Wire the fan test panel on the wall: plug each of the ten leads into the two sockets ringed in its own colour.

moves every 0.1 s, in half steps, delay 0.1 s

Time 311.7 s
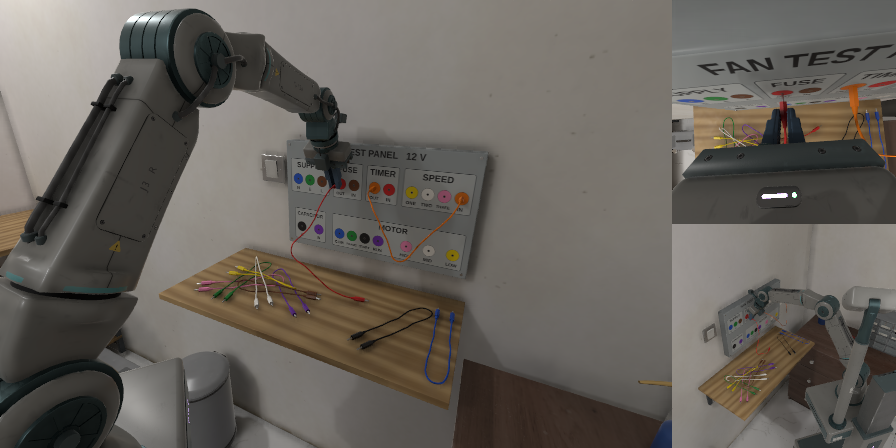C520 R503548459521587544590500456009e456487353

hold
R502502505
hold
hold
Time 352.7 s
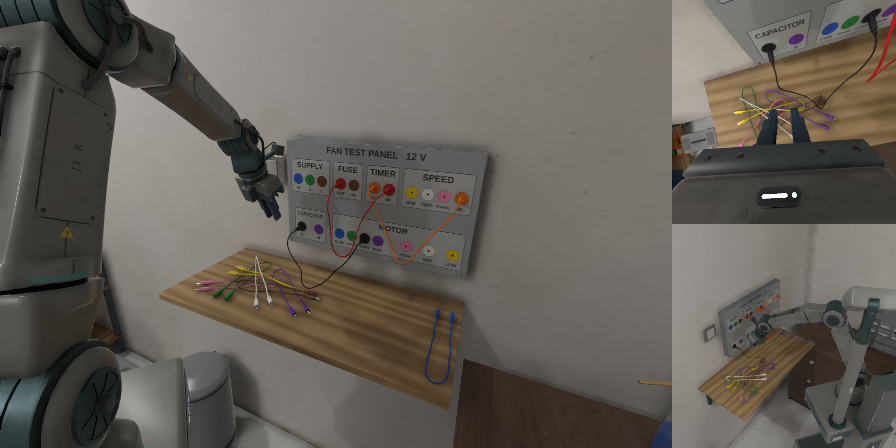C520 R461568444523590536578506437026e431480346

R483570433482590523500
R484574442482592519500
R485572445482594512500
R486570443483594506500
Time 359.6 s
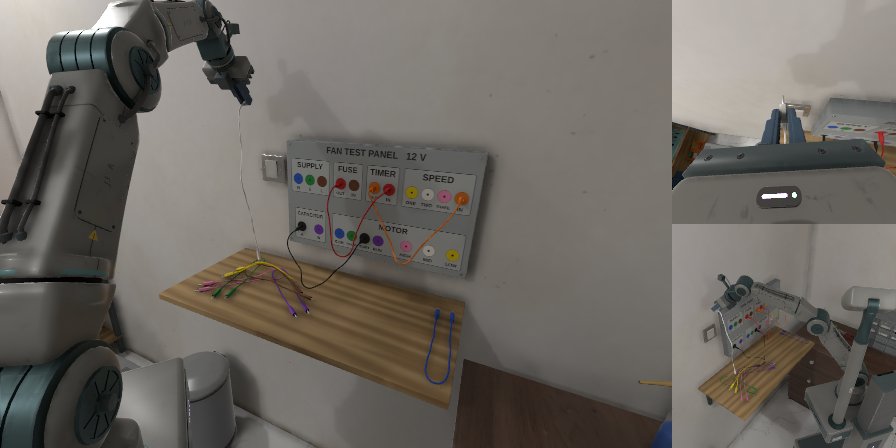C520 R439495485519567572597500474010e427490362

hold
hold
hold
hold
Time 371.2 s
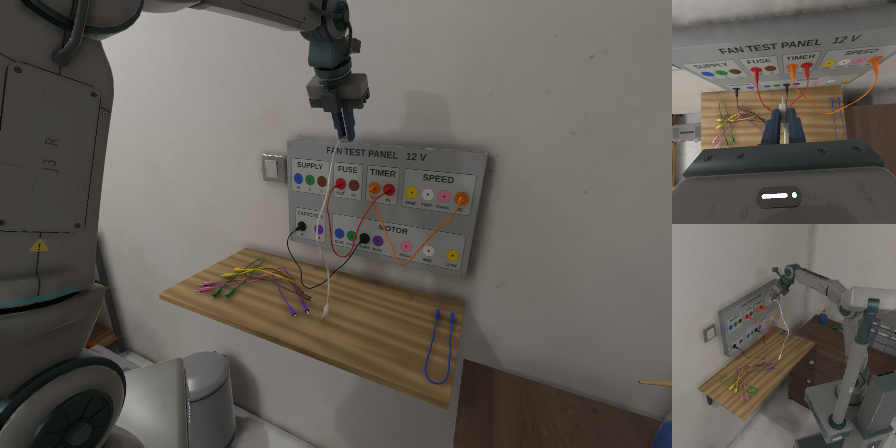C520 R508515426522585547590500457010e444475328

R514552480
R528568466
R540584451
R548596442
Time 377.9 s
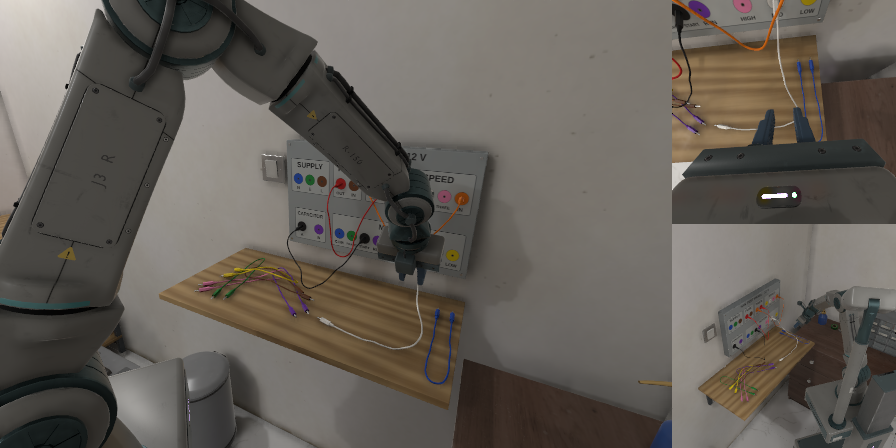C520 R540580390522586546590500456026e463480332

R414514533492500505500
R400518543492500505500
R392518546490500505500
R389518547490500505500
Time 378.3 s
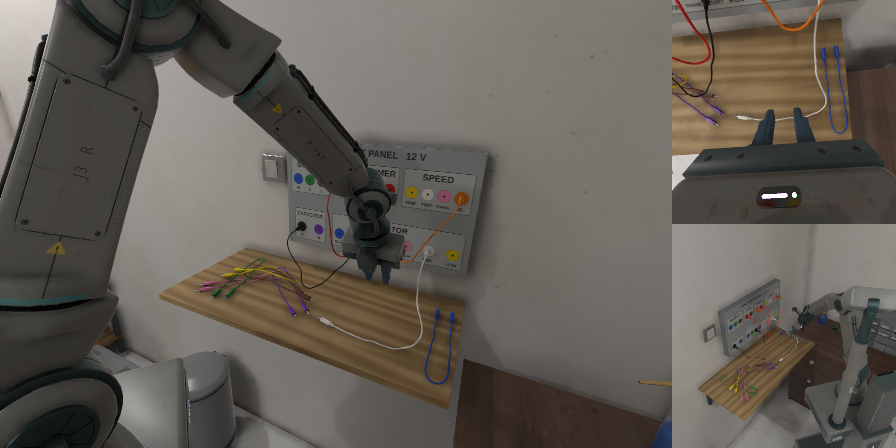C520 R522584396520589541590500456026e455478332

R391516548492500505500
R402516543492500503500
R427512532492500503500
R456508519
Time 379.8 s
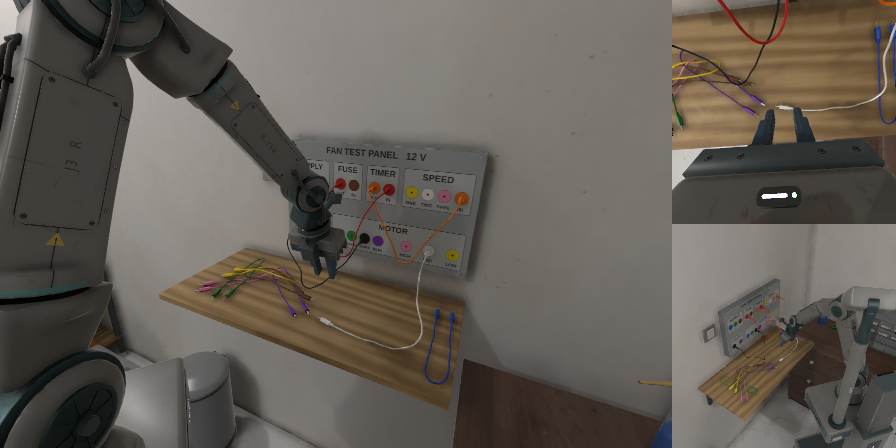C520 R497588408516593534590500456026e443477337

R498512495497476501500
R495526490495454502500e531508508
R491542484494432504500
R488552480497420503500
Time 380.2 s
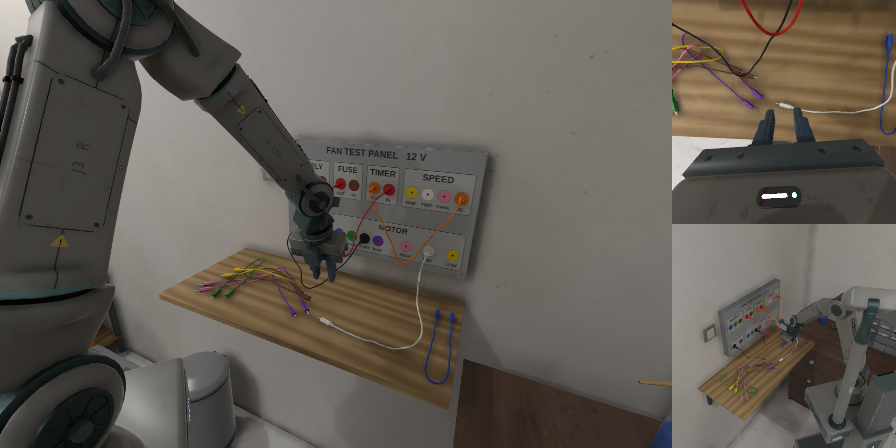C520 R496590407510593534596500473026e447478337

R490554477500416504500
R489554474505416504500
R488554476509416504500
R492552482513418505500e574536514
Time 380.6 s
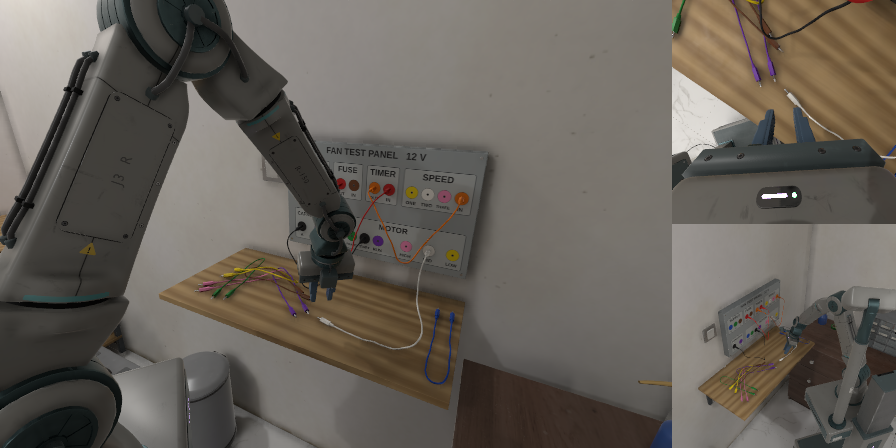C520 R494601402487594533595503530026e461482339

R498548493515426506500e572542519
R509540521513448505500e560544528
R520528542508470501500
R521516545504488500500
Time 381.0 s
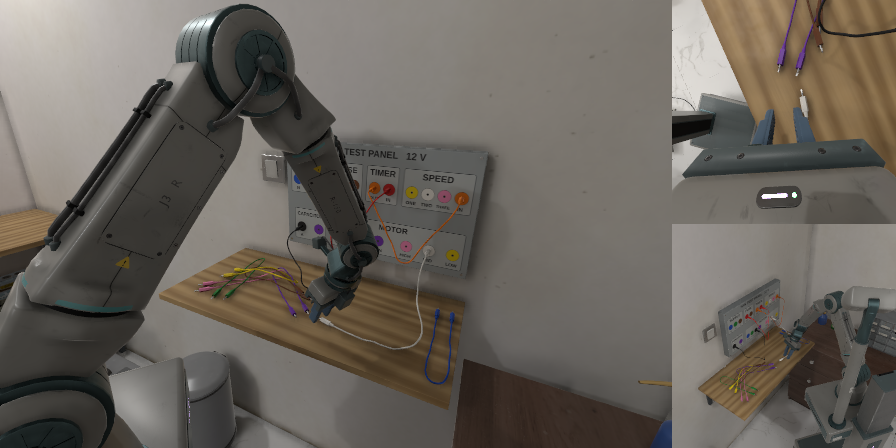C520 R493611401467590530569501573026e476490343

R515508534
R509504516
hold
R500500500
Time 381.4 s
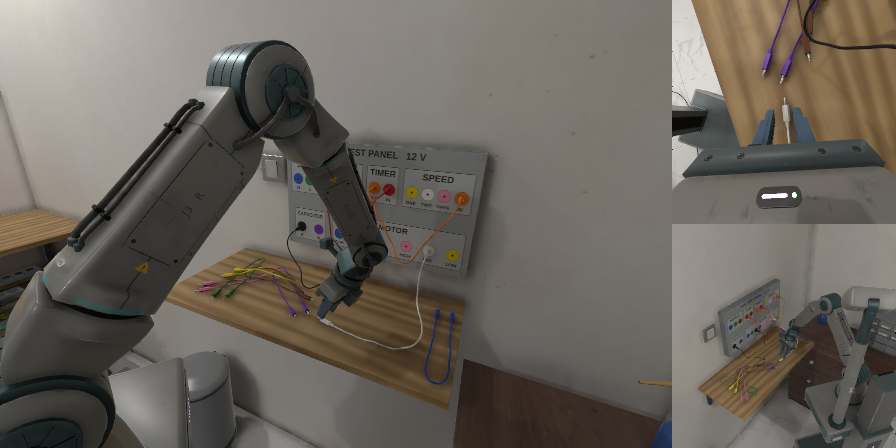C520 R497614408466589530565500576026e479495348

hold
hold
R500502500501498503500
R502506501504496506500
R502516501505496508500
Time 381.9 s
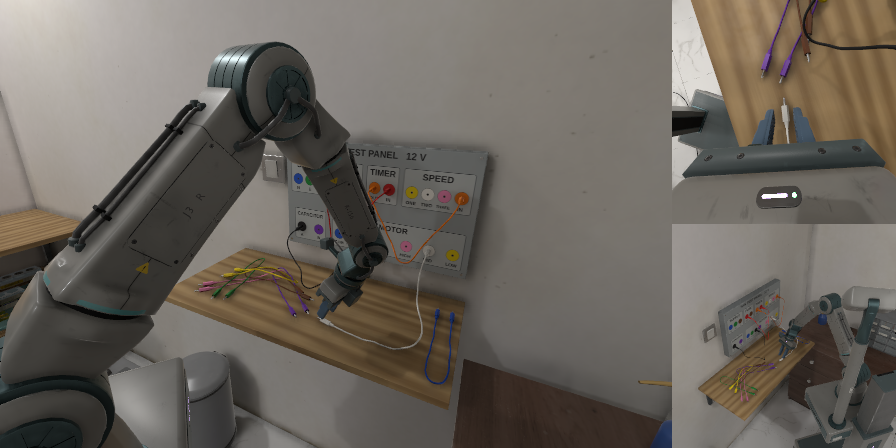C520 R497614409465589530564500577026e480496348

R502524501505496508500
R502528501504496506500
R502528501
R500522500
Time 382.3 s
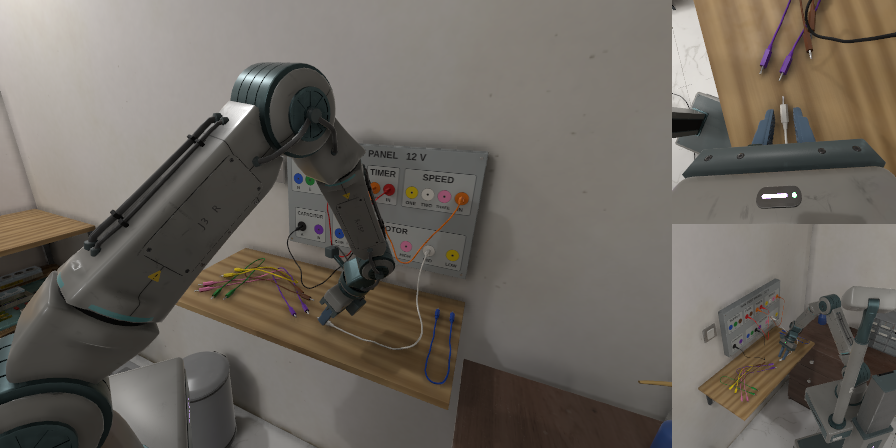C520 R497619409459586532562500579026e485500348

R500512500
R501504498
R501502498500500500474
hold
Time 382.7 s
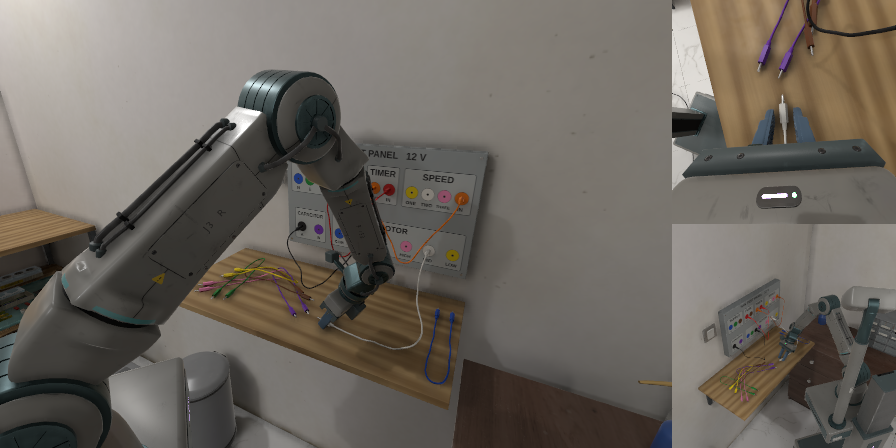C520 R497621409459586532562500579026e487502349

hold
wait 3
R500492500
R498482495
R489466479
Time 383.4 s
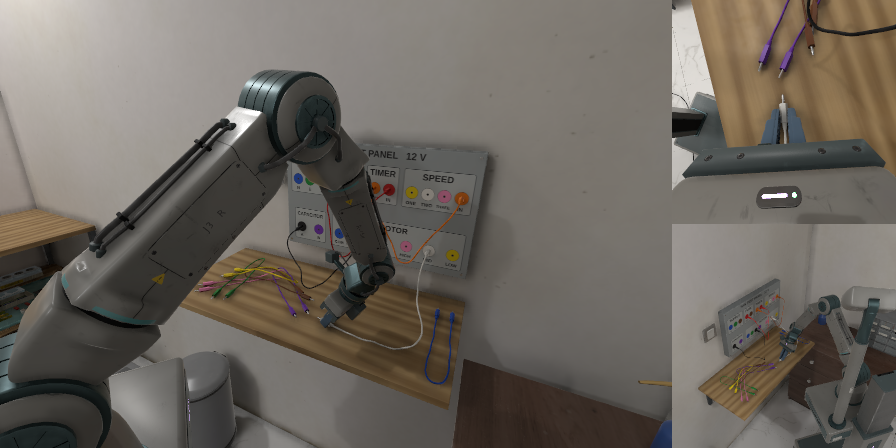C520 R497621409459585532562500579010e487502348

R482456459500502500500
R484454447498508499500
R493454446494518498500
R520440460491534496500
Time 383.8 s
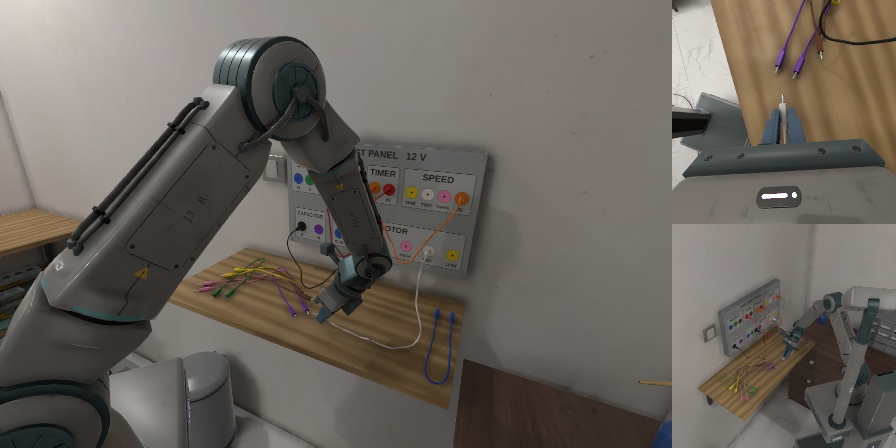C520 R494613402460586533564500577010e482494342

R544420476490548494500
R562402483491558495500
R569392484493562495500
R574388481495564496500
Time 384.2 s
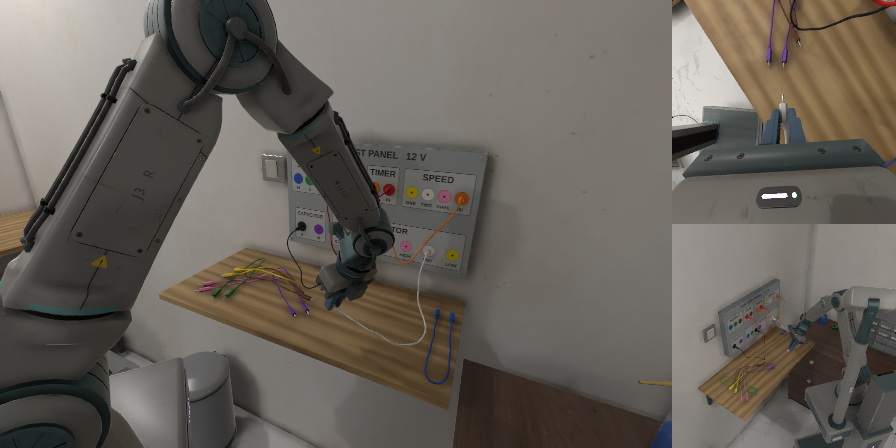C520 R502597395475589537585502553010e469483333

R574386481497564497500
R574388481501564496500
R574388481503564497500
R575390484507564498500
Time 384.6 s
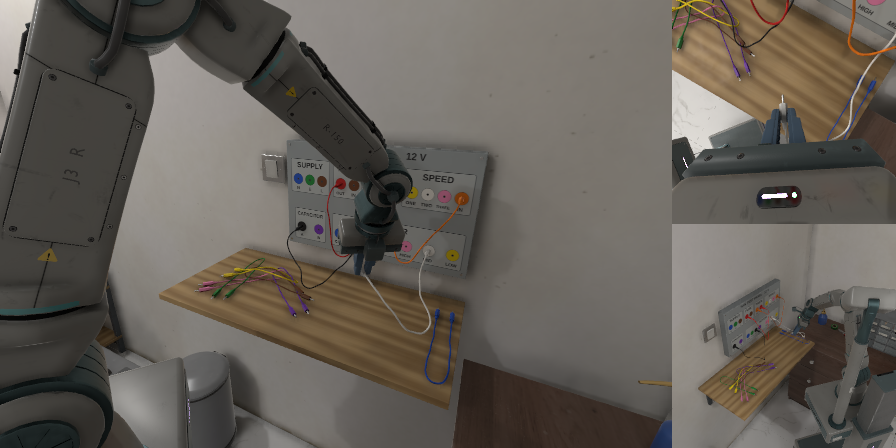C520 R517574391496590543600500510010e457476324

R575394495509560499500
R574414525511552498500
R574440559509542499500
R568470591506526500500e540526563
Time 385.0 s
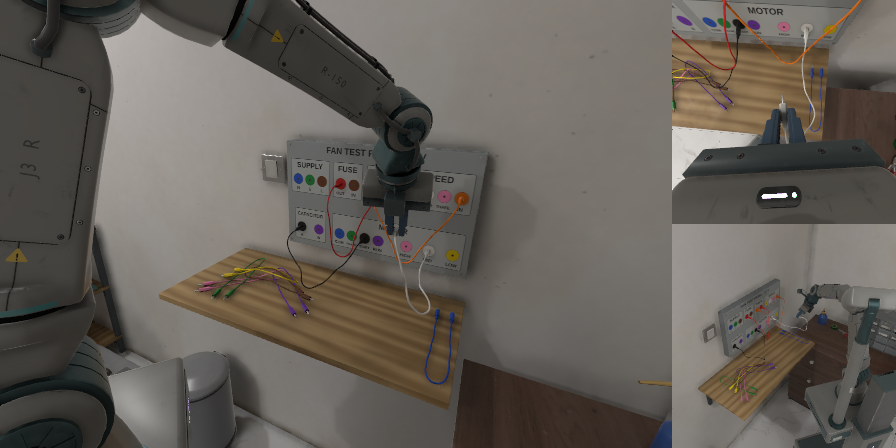C520 R532552391516588545595499468010e452474321

R561488608e551536580
R554498615503502499500
R551500612
R542504596
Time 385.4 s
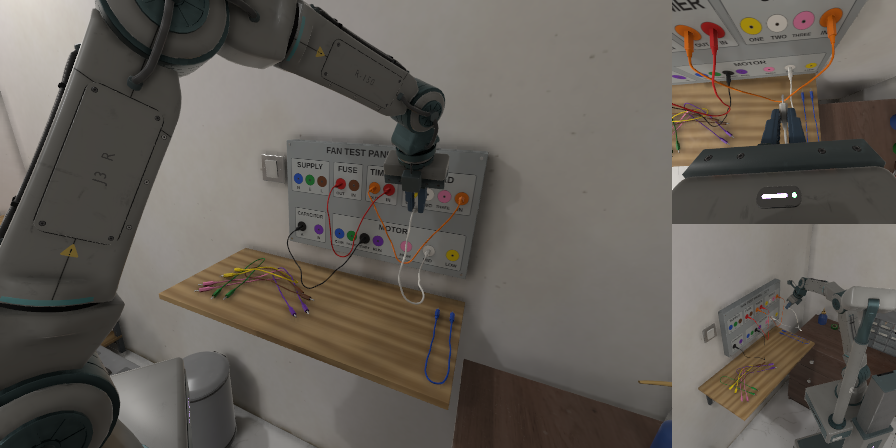C520 R546548411522587545590500457010e462481336

R532502573
R519500540
R507498516
hold
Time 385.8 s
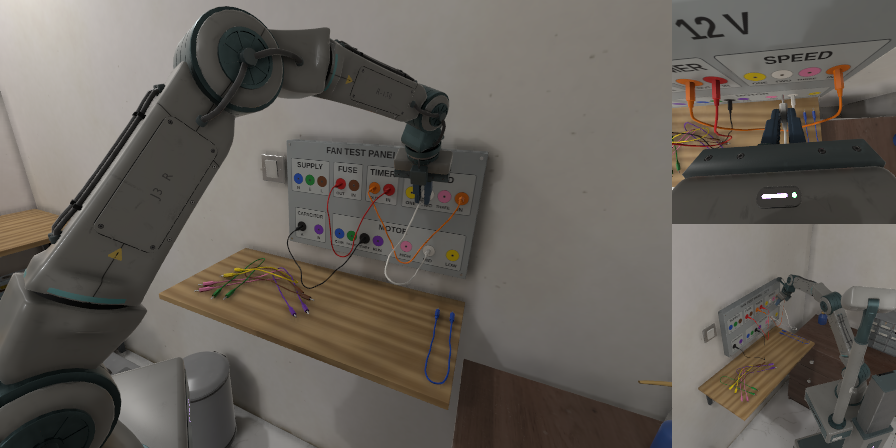C520 R553548427522586545590500457010e471490347

R500500500
hold
hold
hold
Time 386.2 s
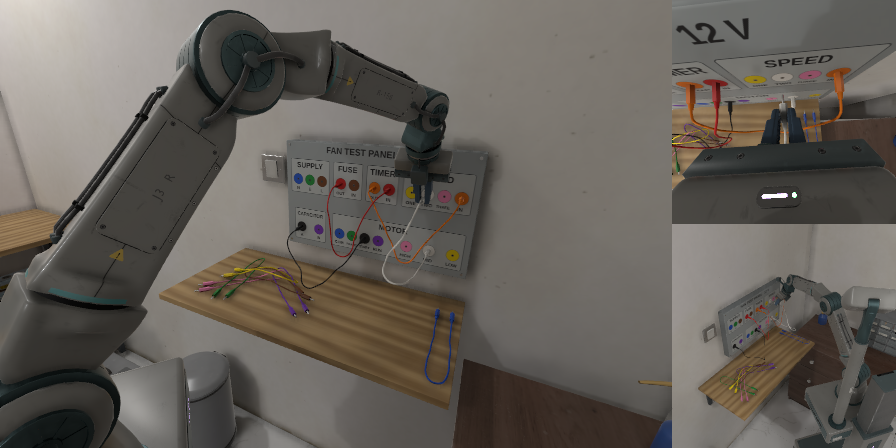C520 R553548427522586546590500457010e471490347

hold
R502498501
R505496504
R507496509500502500500
R509496514
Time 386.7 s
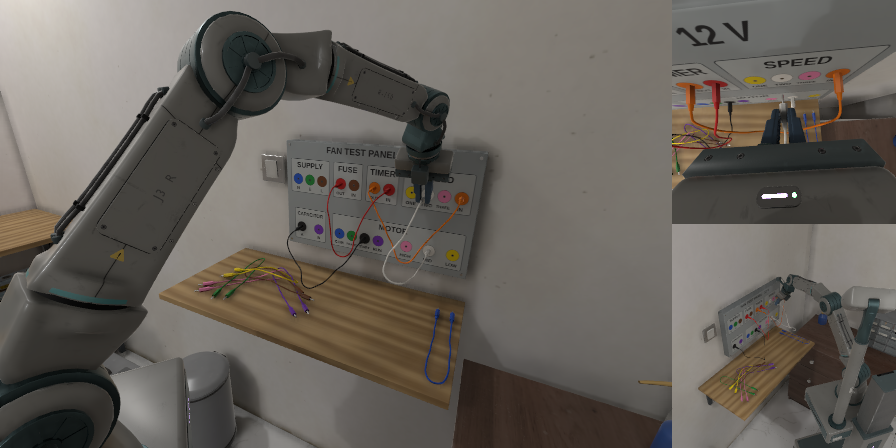C520 R554548427522586546590500457010e472491348

R510498519
R510500519
R509500521
R509500521
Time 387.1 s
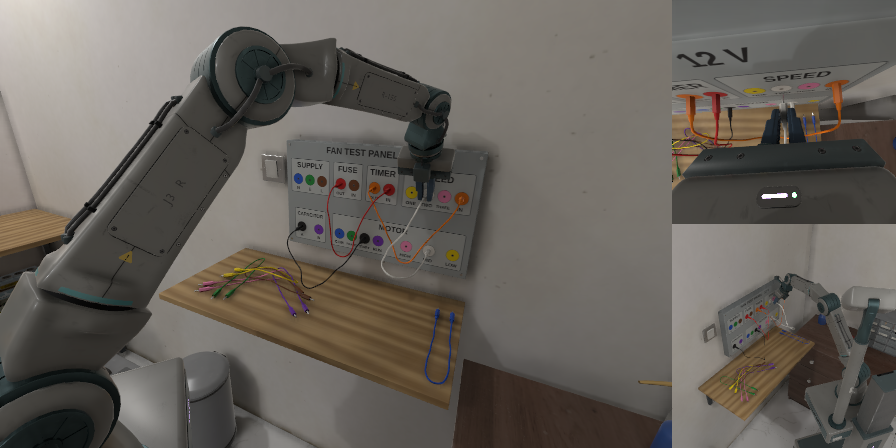C520 R556548431522586545590500456010e474494350

R509500521
R511502521
R511502521
R512502524
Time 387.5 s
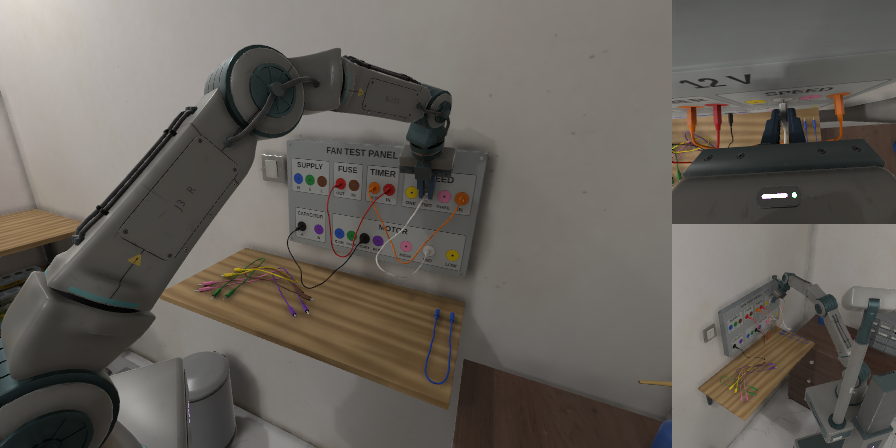C520 R557547434522587545590500456010e476497353

R513502527
R513502522
hold
R512502520
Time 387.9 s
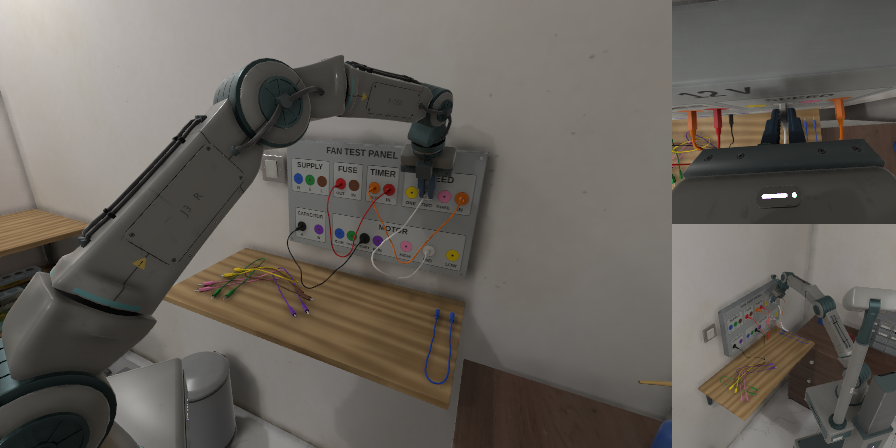C520 R558547436521588543590500456010e478500356

R508502512
R504502506
R502502501
R499502497
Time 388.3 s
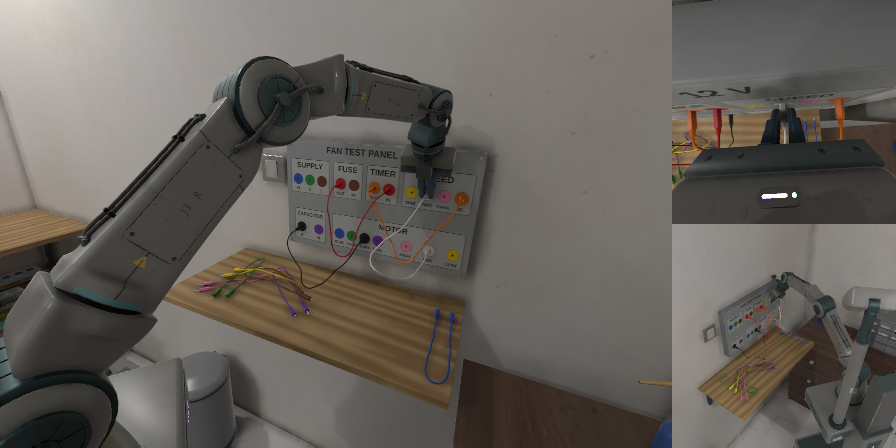C520 R558547436522587544590500456010e478499355

hold
R501500496
hold
hold
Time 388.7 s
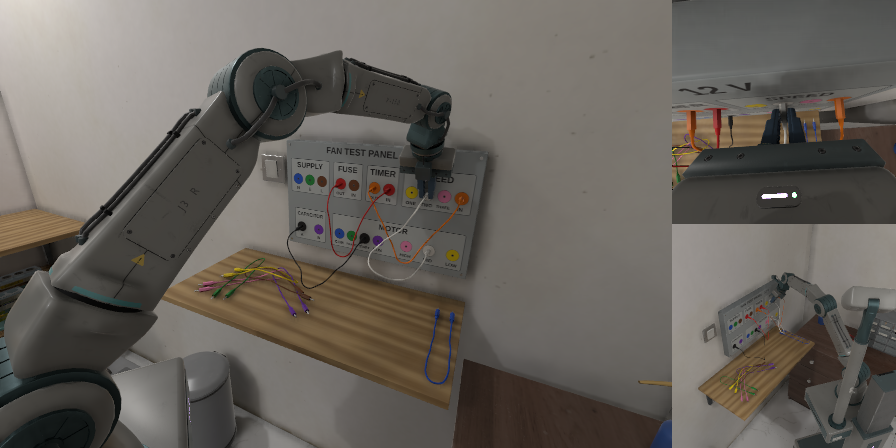C520 R558548436522586545590500456010e477497354

hold
R500500496500500500510
R500500496500500500507
hold
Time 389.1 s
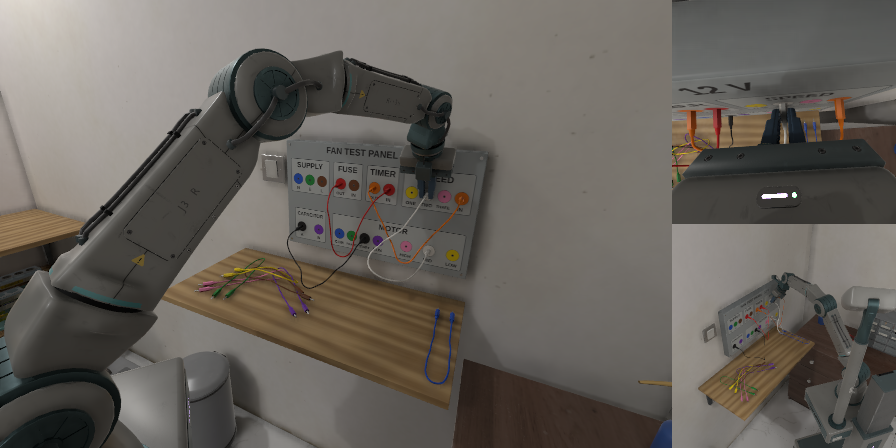C520 R558548435522586546590500456013e477497353

hold
R499500502
R497500501
R498500499
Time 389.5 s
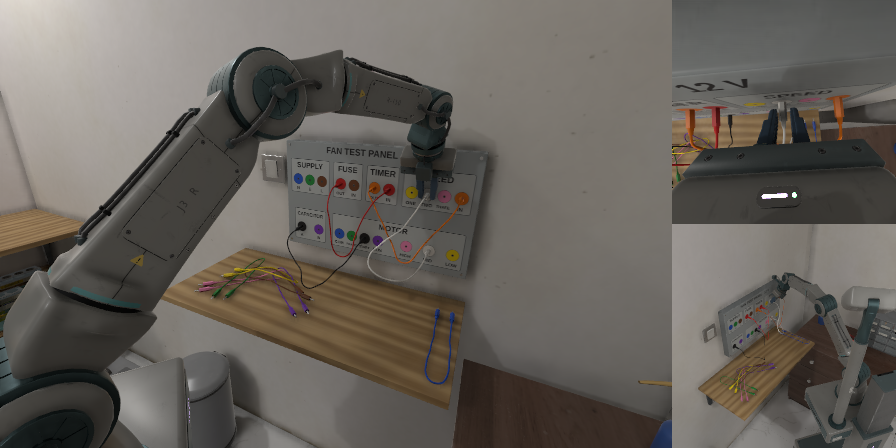C520 R558548435522586546590500456017e477497353

R499498497
R500498496
hold
hold
